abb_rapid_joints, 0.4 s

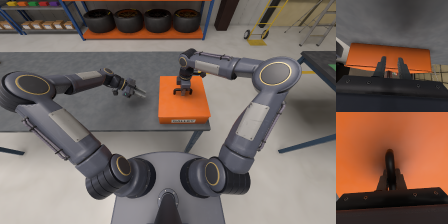R joints 4 43 36 84 -43 75 -47, 509 -92 928, -1 0 -100, -100 -1 1, 15. L joints 28 39 24 89 18 61 -108, 510 154 908, 1 -77 -64, 100 1 0, 27. Torso joints 452. Base. Head 0 58. Camera 43 1 1451, 53 0 -85, 0 -100 0
T_ROB_R: MoveAbsJ [3.6,42.6,35.7,83.8,-42.9,75.4,-46.8], vmax, fine, tool0;
T_ROB_R: g_MoveTo 15.4;
T_ROB_L: MoveAbsJ [28.4,39.0,23.6,88.6,17.6,60.5,-108.1], vmax, fine, tool0;
T_ROB_L: g_MoveTo 27.3;
Set_torso [451.9];
Set_base [0.0,0.0,0.0];
Set_head [-0.1,58.0];

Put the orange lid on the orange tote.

T_ROB_R: MoveAbsJ [3.6,43.1,35.4,84.2,-43.2,74.6,-46.6], vmax, fine, tool0;
T_ROB_R: g_MoveTo 0.0;
T_ROB_L: MoveAbsJ [28.4,39.1,23.6,88.6,17.6,60.5,-108.1], vmax, fine, tool0;
Set_head [0.0,57.9];
